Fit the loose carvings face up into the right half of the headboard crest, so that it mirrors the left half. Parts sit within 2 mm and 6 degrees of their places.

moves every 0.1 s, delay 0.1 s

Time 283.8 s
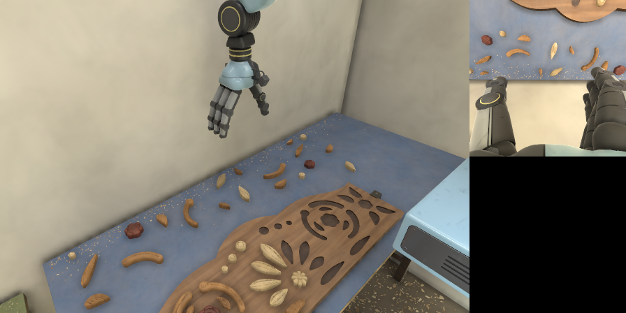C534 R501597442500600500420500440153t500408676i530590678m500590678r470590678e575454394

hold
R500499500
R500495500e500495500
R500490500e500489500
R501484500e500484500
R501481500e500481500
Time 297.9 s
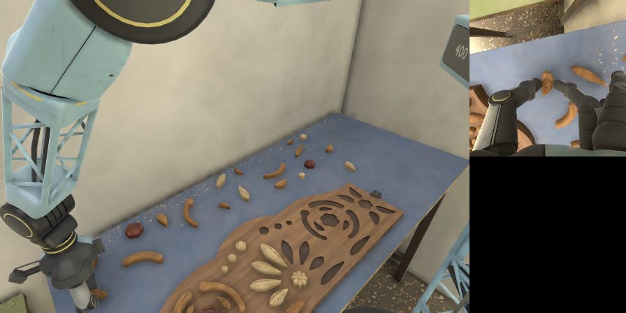C534 R411654340499600502457498590021t500477676i530617663m500521678r470618663e483498319

R546479520500491500500
R556492524500490499500i500497502m500495499r500496502
R561500526500488498500
R561500526500487499500i500497502r500496502
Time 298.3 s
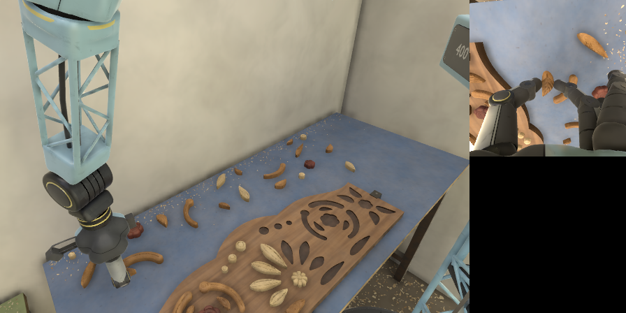C534 R430647349498600502445498584021t500477676i530614666m500521678r470613666e483478325

R562500526499486499500
R562500526499486499500
R560499526500485499500
R560500525500484499500
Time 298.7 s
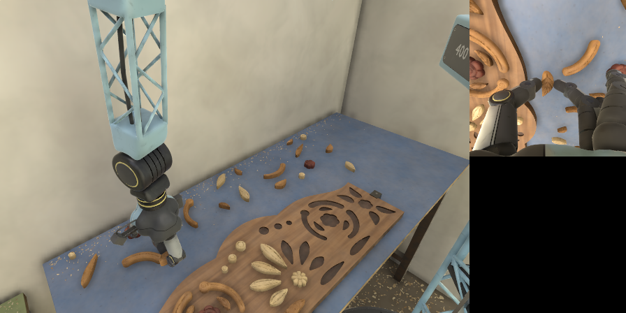C534 R455647360498600501429498570021t500477676i530612667m500521678r470610667e485467345

R560500524499483499500
R562500525499483499500
R561500526500483499500
R560499526500483499500
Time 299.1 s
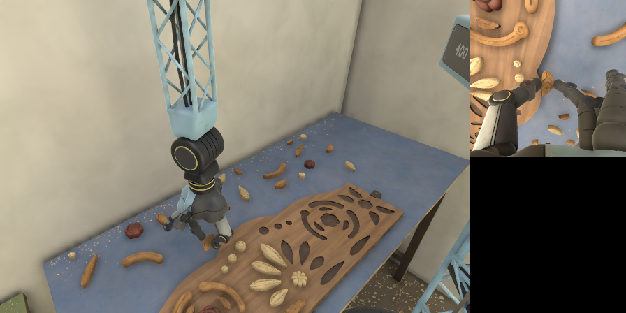C534 R480646372498600501414498551021t500477676i530612667m500521678r470610667e489463366

R560500525500482499500
R561500526499482499500
R561500525499482500500
R560499525500483500500
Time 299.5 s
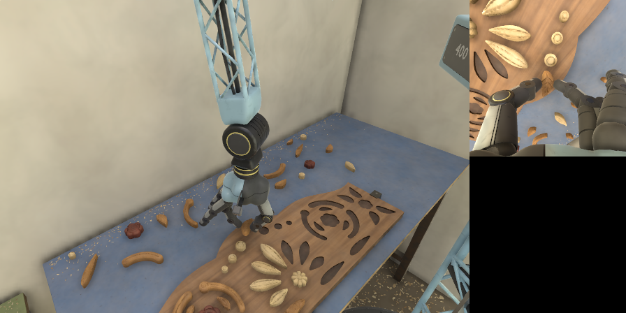C534 R505646383498600500404498526021t500477676i530612667m500521678r470610667e496462385

R561500525500483499500
R561500525500483499500
R561500526500483499500
R561500526500484499500
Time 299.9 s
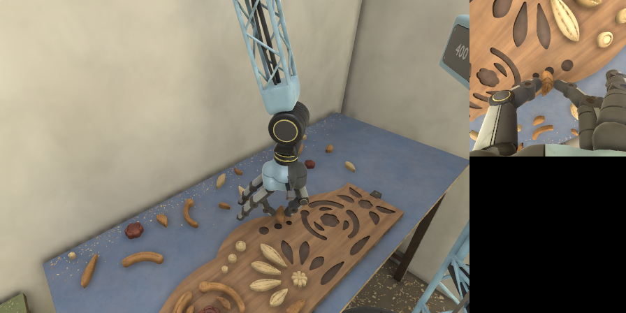C534 R529646395498600500400498501021t500477676i530612667m500521678r470610667e504465401

R560500525500485499500
R560500525500485499500
R561500525500486500500
R561500525500487500500e530514534
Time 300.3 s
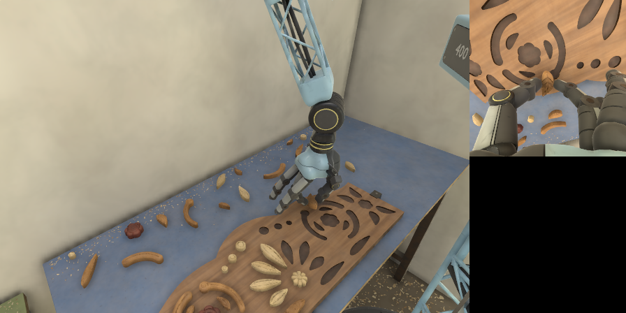C534 R554646406499600499402498478021t500477676i530612667m500521678r470610667e512469414

R560499526500488500500
R559500525500489499500
R553500522501491499500
R544502519501493499500
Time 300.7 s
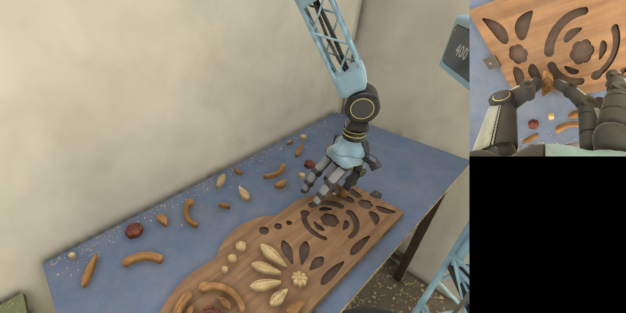C534 R579646418498600499408498462021t500477676i530612667m500521678r470610667e525475429

R530505513500496500500
R518508508500498500500
R508506503
hold
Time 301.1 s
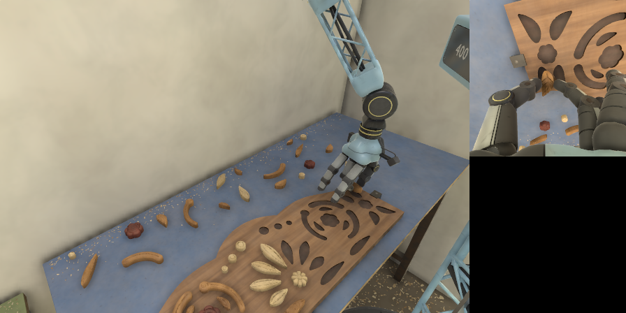C534 R590649423498600499410498457021t500477676i530612667m500521678r470610667e533480436

hold
hold
hold
R501501501500499500500
